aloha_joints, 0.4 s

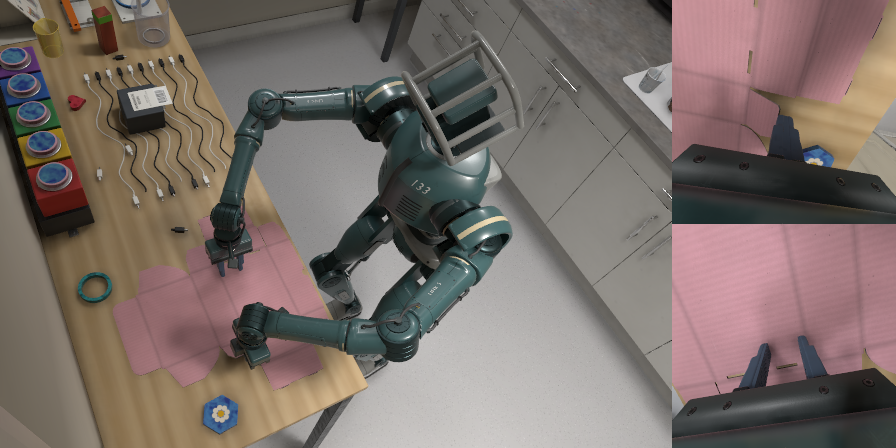R joints 86 22 -105 75 -82 66 -39, 526 -70 16, -1 17 -99, 100 1 -1, 39. L joints 94 26 -110 66 -79 74 -140, 577 185 59, 1 0 -100, -3 100 0, 0. Torso joints 416. Base. Camera 801 602 1415, -36 -42 -83, -89 43 17
[1.638, 0.455, -1.928, 1.158, -1.385, 1.292, -2.447, 0.00, 1.508, 0.378, -1.837, 1.316, -1.439, 1.149, -0.678, 0.35, 0.416, 0.000, 0.000, 0.000]

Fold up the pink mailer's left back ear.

[1.618, 0.382, -1.893, 1.116, -1.360, 1.289, -2.428, 0.01, 1.493, 0.369, -1.838, 1.298, -1.435, 1.144, -0.692, 0.36, 0.415, 0.000, 0.000, 0.000]
